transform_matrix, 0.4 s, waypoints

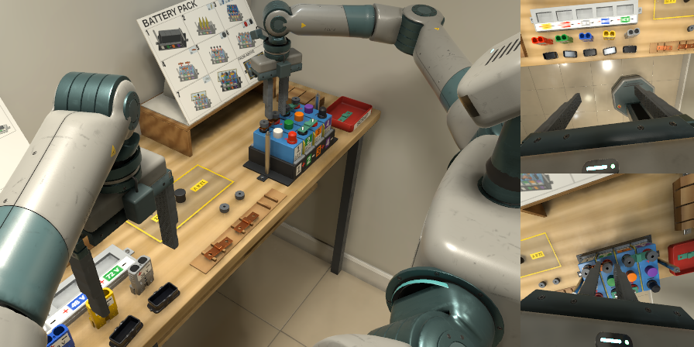R 634 -413 134, 0 0 -100, -47 -88 0, 31. L 451 287 292, 0 0 -100, 0 -100 0, 128. Base. Camera 81 565 803, 41 -67 -62, -85 -53 0
right matrix: 0.881 -0.473 -0.003 0.634 -0.473 -0.881 0.002 -0.413 -0.003 -0.001 -1.000 0.134; gripper: 0.031
left matrix: 1.000 0.001 -0.001 0.451 0.001 -1.000 -0.001 0.287 -0.001 0.001 -1.000 0.292; gripper: 0.128
base: 0.000 0.000 0.000

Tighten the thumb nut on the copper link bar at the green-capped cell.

right matrix: 0.719 -0.695 -0.003 0.634 -0.695 -0.719 0.004 -0.414 -0.005 -0.001 -1.000 0.134; gripper: 0.000
